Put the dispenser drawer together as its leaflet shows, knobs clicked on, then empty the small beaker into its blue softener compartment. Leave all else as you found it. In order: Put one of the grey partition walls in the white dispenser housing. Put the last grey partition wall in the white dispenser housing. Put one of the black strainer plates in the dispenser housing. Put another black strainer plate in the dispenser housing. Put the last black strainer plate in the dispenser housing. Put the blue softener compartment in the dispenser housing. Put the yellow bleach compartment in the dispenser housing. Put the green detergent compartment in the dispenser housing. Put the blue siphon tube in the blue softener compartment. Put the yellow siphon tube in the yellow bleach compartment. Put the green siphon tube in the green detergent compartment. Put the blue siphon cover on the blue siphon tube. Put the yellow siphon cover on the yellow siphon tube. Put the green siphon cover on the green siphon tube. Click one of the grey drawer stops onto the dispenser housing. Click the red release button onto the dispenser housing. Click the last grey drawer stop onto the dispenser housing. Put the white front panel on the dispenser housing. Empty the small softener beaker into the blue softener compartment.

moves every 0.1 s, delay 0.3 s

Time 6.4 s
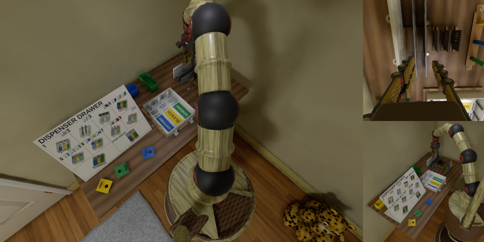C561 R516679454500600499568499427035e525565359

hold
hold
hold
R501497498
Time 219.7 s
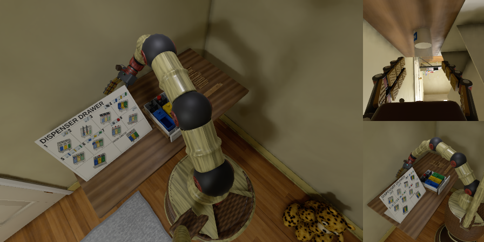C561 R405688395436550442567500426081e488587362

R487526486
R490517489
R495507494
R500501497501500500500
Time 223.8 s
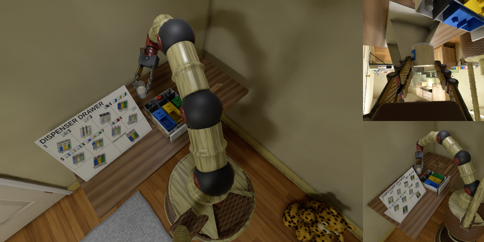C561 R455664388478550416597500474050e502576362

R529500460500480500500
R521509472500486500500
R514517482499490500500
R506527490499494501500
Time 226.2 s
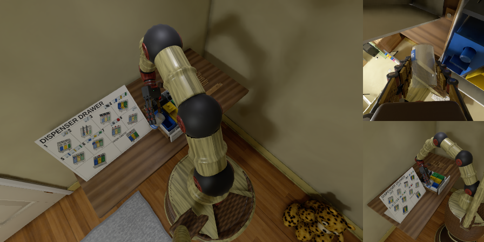C561 R472687356518550415558564550050e493574352

R501497497497493512500
R501498497498494510500
R502498497499495509500
R502498498499495508500
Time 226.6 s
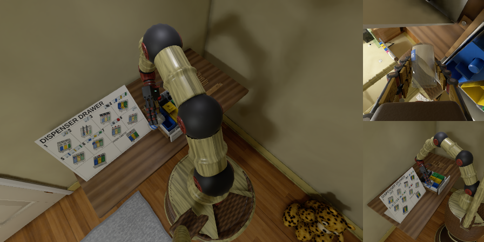C561 R472686356519550415537577553050e493574352

R502498499498496508500
R501499499498496507500
R501500498498496507500
R501499498499496507500
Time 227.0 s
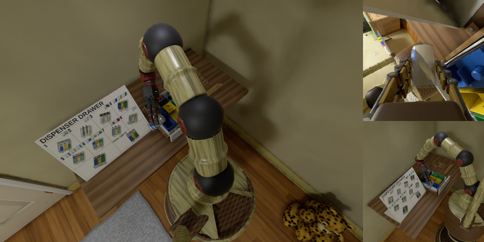C561 R473685355519550416522582553050e493573351

R502499498499496507500
R502499498499496507500
R502500498498496507500
R502499498498496507500
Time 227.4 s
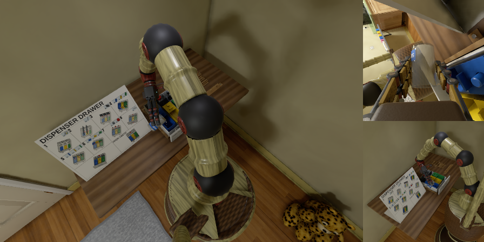C561 R473686354519550415510585552050e493573351

R502499499499496507500
R502499499499496507500
R502499498499496507500
R502500498498496507500
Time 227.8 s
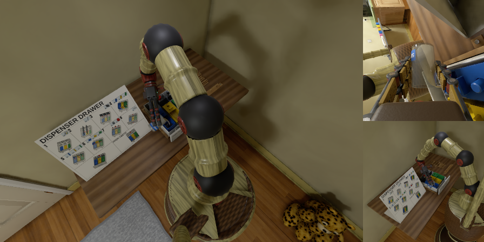C561 R474686354519550415498586550050e493573351

R502500498498496507500
R503500498498496507500
R503499499499496507500
R502499499499496507500
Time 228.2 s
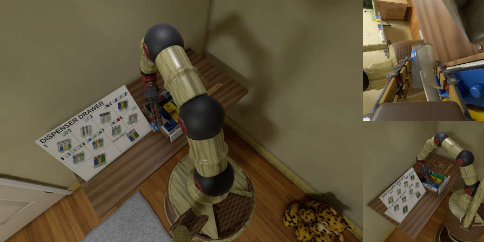C561 R474687354519550415486587548049e494573351

R502499498499495507500
R502499498499495507500
R503498499498496507500
R503498499498496507500
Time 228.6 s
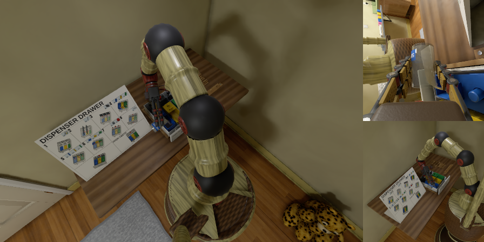C561 R475687354519550415474586545049e494573351

R503499499498496507500
R503499498499496507500
R503498498499496508500
R503497499499496508500
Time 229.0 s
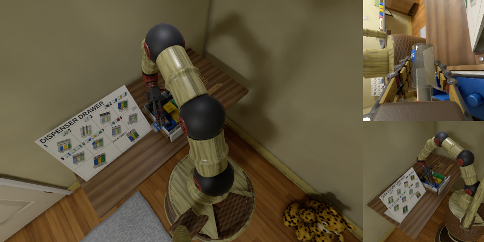C561 R476687353519550415463583541049e494573351

R503496499498495508500
R503496499498495509500
R504496499498494510500
R505496499498494511500
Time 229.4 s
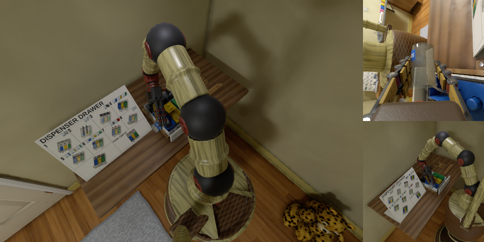C561 R477687353519550416451579536049e495572351

R505495499497493512500
R505496500497493512500
R505496500497493511500
R503497500498495508500
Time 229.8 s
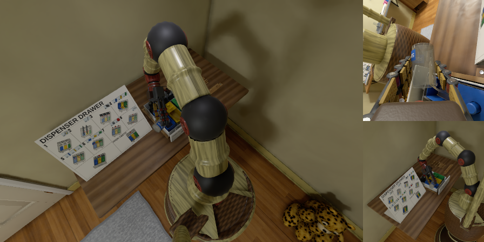C561 R479686353518550415436572529049e496571350

R502498499499497505500
R502498499499497506500
R503497499499496508500
R504497499499495509500
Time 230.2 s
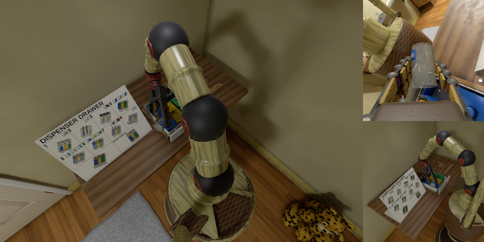C561 R480685353519550415425563520049e497571350

R504497499498495509500
R503497500498495508500
R503497500498495507500
R503498500499496507500
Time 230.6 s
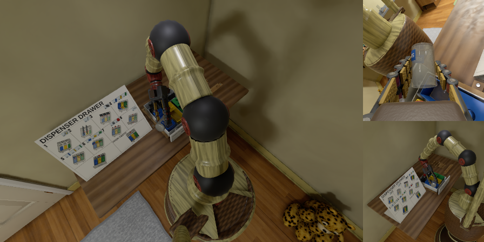C561 R482684353518550415417554514049e498570350

R503498499499496507500
R503498499499497506500
R502498499499497505500
R502498499499497504500
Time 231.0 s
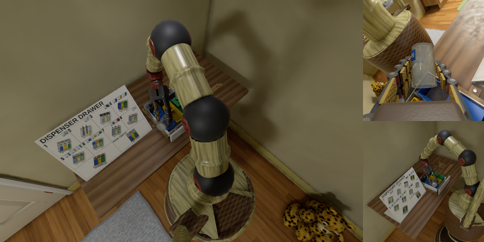C561 R483684354519550415411545507049e499570350

R502498499499497504500
R502498499499498504500
R501498500499498503500
R501498500500499502500
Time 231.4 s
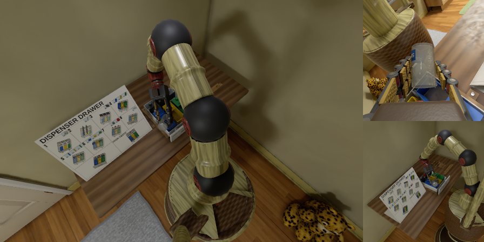C561 R483684354519550415408538502049e499570350

R501499499500499502500
hold
hold
hold
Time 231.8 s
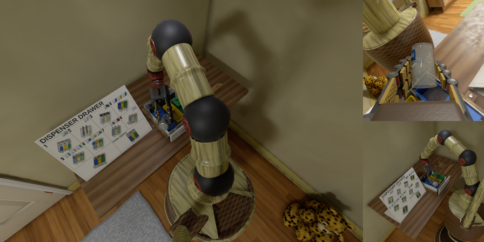C561 R484683354519550415406534499049e499570350

hold
hold
hold
hold
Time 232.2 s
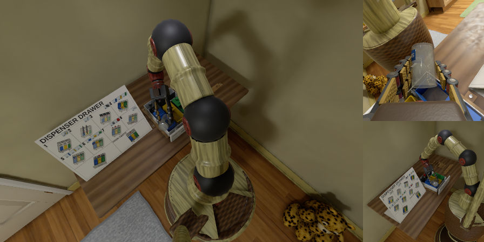C561 R484684354519550415406534499049e499570350

hold
R499499499501503495500
R496500498503507488500
R492501498505513478500
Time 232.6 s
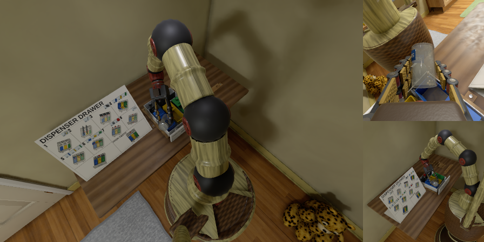C561 R484684354519550415406534499049e499570350

R489503497507517470500
R488504498507519468500
R489504499507519469500
R490503500507519468500
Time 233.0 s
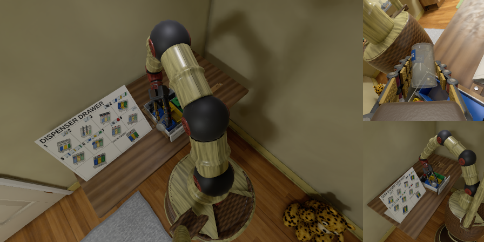C561 R481684354519550415417554514049e498570350

R490501500507519467500
R491499501508520465500
R492497501508521465500
R493496502508520466500
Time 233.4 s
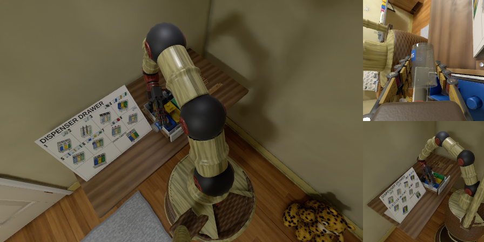C561 R477686354519550415458582539049e495572351

R495496504507519468500
R497499505507518469500
R499500505506518469500
R501499504506518470500
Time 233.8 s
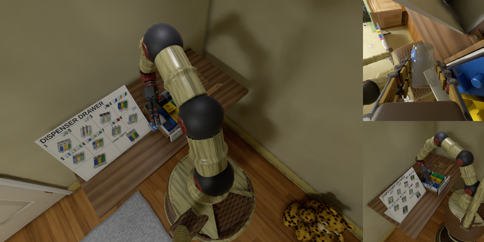C561 R473686355519550416515583553049e493573351

R502496504507517472500
R503491504507516473500
R505487504506516472500
R507482505506518469500
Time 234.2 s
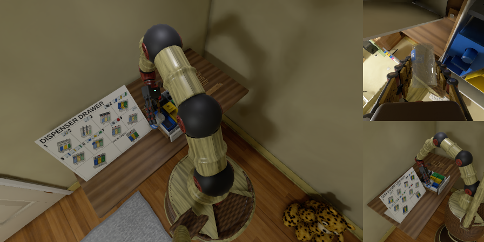C561 R473686357518550415563561549049e493574352

R508476506507519466500
R507467505506515473500
R504461503503510484500
R498465506501507493500
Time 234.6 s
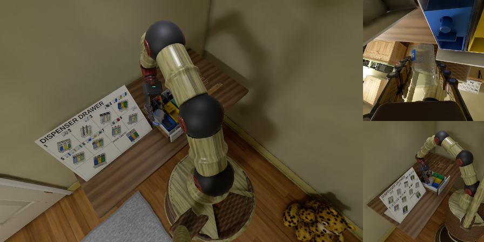C561 R475680359518550415592522533049e495572352

R491475512500507497500
R483487522499511500500
R476495532499515500500
R469498542499520500500
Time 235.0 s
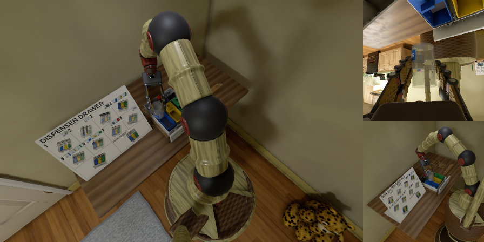C561 R475666363516550415598500519049e498564349

R464499549500524501500
R460500553501527501500
R459500553501528501500
R456502550501528501500
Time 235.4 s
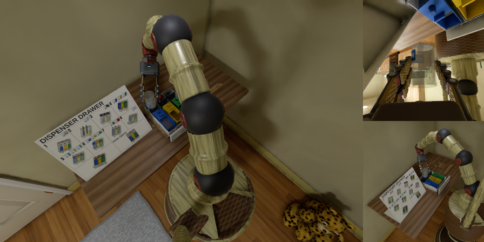C561 R464664377496549413600499495049e499570355

R453506545500527501500
R451512534500524501500
R450518520501521501500
R449525503501518500500
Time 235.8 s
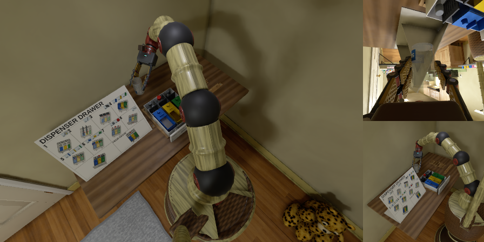C561 R445665399463550421591500458049e501580365

R450531488501514500500
R451535476501510500500
R454537468501507500500
R458537466501505500500
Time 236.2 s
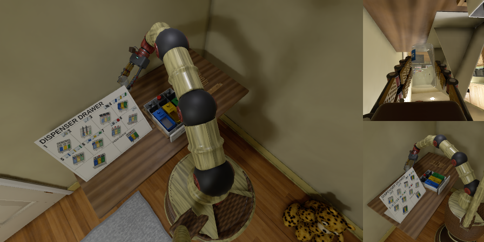C561 R425674406443549434576499435049e498586367

R462535468501504501500
R470531473
R479528480501502500500
R489523488
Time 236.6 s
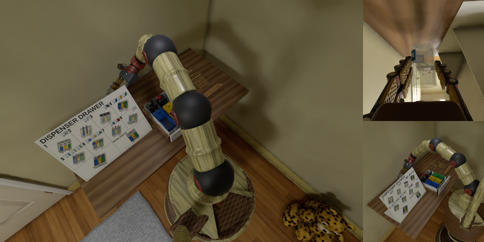C561 R406689394438549439570499428049e489589363

R496517495
R500508499
R501502499
hold
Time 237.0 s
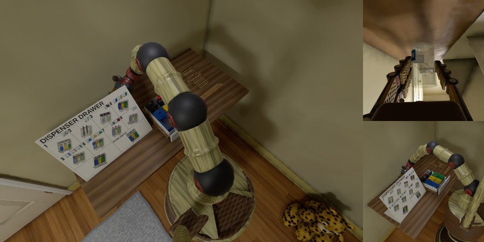C561 R398701388436550441568500427049e483594362

hold
hold
hold
R501498499500500500519
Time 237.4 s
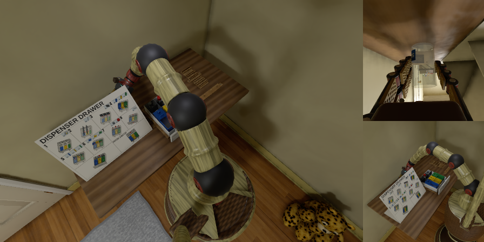C561 R398702388436550441568500427049e482596362

hold
hold
hold
hold
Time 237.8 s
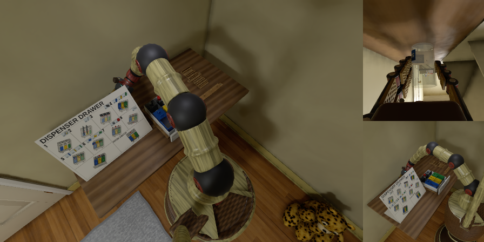C561 R398702387436550441568500427049e482596362

hold
hold
hold
R502496501500500500512
